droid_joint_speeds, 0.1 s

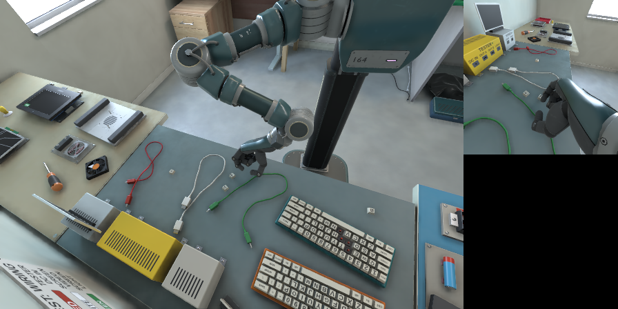R joints 82 60 -116 134 -138 113 16, 393 -294 47, 48 -15 -86, -29 -96 1, 11, tips 17 29 106, 18 65 108, 7 44 74, -10 40 66, -21 39 59. Torso joints 659. Base. Camera 727 -189 629, -55 -23 -80, -24 96 -12

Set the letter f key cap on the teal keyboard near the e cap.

[-0.13, 0.19, 0.14, -0.19, 0.34, -0.04, 0.32, 0.89, 0.000, 0.000, 0.000, 0.000, 0.000, 0.000, 0.000, 0.000, 0.000, 0.000, 0.000, 0.000, 0.000, 0.000, 0.000, 0.000, 0.000, 0.000, 0.00]
